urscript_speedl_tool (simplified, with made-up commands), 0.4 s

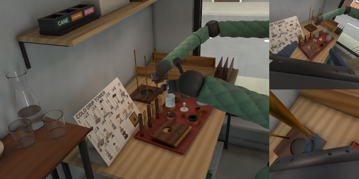R 81 843 1607, -19 77 61, 96 0 29, 8. L 126 495 892, -8 50 86, 100 0 10, 110. Camera 927, -4 49 87, 100 9 0

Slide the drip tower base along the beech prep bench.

right: speedl(in_tool([0.006, 0.106, 0.005, 0.00, 0.00, 0.00]), a=5)
right: rq_move(255)
left: speedl(in_tool([0.000, 0.000, 0.000, 0.00, 0.00, 0.00]), a=5)
left: rq_move(0)
